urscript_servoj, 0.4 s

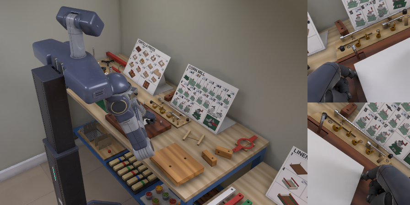R joints 22 22 -83 95 -10 -76 64, 417 29 45, 0 7 -100, 100 3 0, 69, tips 17 -8 122, 19 108 123, 6 44 74, -10 40 66, -22 39 60. L joints 96 49 -123 107 28 -40 44, 409 219 44, 1 -28 -96, -100 -5 0, 69, tips 17 9 123, 19 -106 124, 6 -44 74, -10 -40 66, -22 -39 60. Torso joints 694. Base. Camera -480 -1157 1172, 52 65 -54, 78 -62 1
servoj([0.3905, 0.3779, -1.4431, 1.6590, -0.1664, -1.3335, 1.1172]) # right
rq_move(72) # right
set_thumb([0.017, -0.008, 0.122]) # right
set_index([0.019, 0.108, 0.123]) # right
set_middle([0.006, 0.044, 0.074]) # right
set_ring([-0.010, 0.040, 0.066]) # right
set_little([-0.022, 0.039, 0.060]) # right
servoj([1.6831, 0.8511, -2.1529, 1.8722, 0.4909, -0.6952, 0.7594]) # left
rq_move(72) # left
set_thumb([0.017, 0.009, 0.123]) # left
set_index([0.019, -0.106, 0.124]) # left
set_middle([0.006, -0.044, 0.074]) # left
set_ring([-0.010, -0.040, 0.066]) # left
set_little([-0.022, -0.039, 0.060]) # left
set_torso([0.694])
set_base([0.000, 0.000, 0.0000])

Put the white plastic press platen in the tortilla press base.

servoj([0.3865, 0.3982, -1.4161, 1.7305, -0.1344, -1.4011, 1.0793]) # right
rq_move(68) # right
set_thumb([0.015, -0.011, 0.124]) # right
set_index([0.020, 0.111, 0.121]) # right
set_middle([0.006, 0.043, 0.075]) # right
set_little([-0.021, 0.040, 0.059]) # right
servoj([1.6710, 0.9006, -2.1078, 1.9335, 0.5486, -0.7373, 0.7574]) # left
rq_move(65) # left
set_thumb([0.016, 0.012, 0.123]) # left
set_index([0.020, -0.110, 0.121]) # left
set_middle([0.007, -0.043, 0.075]) # left
set_little([-0.021, -0.039, 0.061]) # left
set_base([0.000, 0.000, 0.0001])
